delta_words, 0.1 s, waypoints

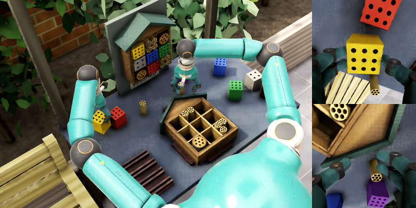R 65 1112 1009, 0 100 5, -98 -1 19, 41, tips 0 -30 146, 12 28 146, -12 28 146. L -280 1111 880, -1 100 1, 85 1 -52, 49, tips 0 33 145, 12 -32 146, -12 -32 146. Base. Camera 1222, -4 76 64, 100 5 0

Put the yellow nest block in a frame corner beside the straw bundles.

R left 7 down 4 away 36 tipnear 2 ccw 33 open 1t500500500i500501500m500501500 L right 40 up 53 near 1 tipaway 0 close 14t500482495i500514497m500514497 B500500500
